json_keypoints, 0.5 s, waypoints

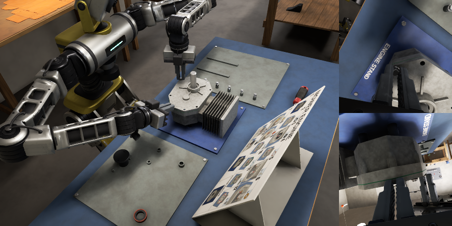R 378 -89 934, 18 91 -37, -98 20 0, 5. L 338 73 947, 0 0 -100, 95 31 0, 9. Base. Camera 770 -687 1577, -40 61 -68, 87 49 -7
{"right": {"points": [356.1, -198.3, 979.4, 390.3, -91.7, 934.4, 365.7, -86.8, 934.4]}, "left": {"points": [338.2, 73.1, 1066.9, 352.0, 77.7, 946.9, 324.6, 68.8, 946.9]}, "base": [0.0, 0.0, 0.000]}

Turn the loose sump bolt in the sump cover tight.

{"right": {"points": [356.2, -195.6, 978.3, 390.9, -89.0, 933.2, 364.0, -83.8, 933.2]}, "left": {"points": [339.3, 73.1, 1066.2, 359.9, 81.3, 946.3, 319.2, 65.3, 946.1]}, "base": [0.2, 0.0, 0.000]}
